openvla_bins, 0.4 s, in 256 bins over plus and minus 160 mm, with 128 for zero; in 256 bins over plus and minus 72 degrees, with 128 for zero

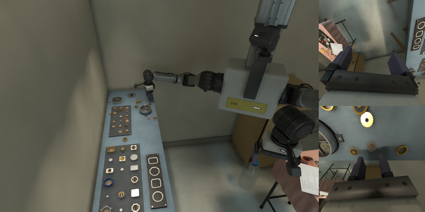R -83 -89 1552, 2 80 60, -30 -56 77, 37. L 366 183 629, 1 80 60, -93 -21 30, 94. Camera 914, -1 -80 -60

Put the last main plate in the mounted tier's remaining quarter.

128 139 137 128 129 128 99 128 128 128 128 128 128 255
